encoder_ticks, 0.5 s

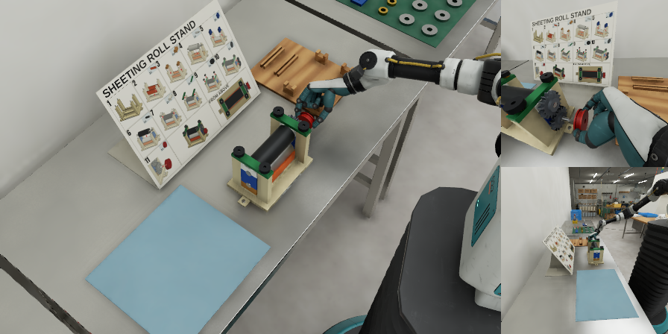R joints -8 52 78 107 -35 -9, 422 -451 64, 25 66 -70, 94 -33 2, 22, tips 15 21 124, 15 72 125, 6 45 63, -10 43 56, -22 42 51. Torso joints 451. Base. Camera 268 519 1233, 17 -55 -82, -95 -30 0
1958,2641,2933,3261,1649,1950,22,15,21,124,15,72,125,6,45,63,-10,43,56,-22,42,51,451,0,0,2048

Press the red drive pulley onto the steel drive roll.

1976,2610,2911,3281,1636,1935,7,16,30,123,16,63,124,6,45,63,-10,43,55,-21,42,51,451,0,0,2048
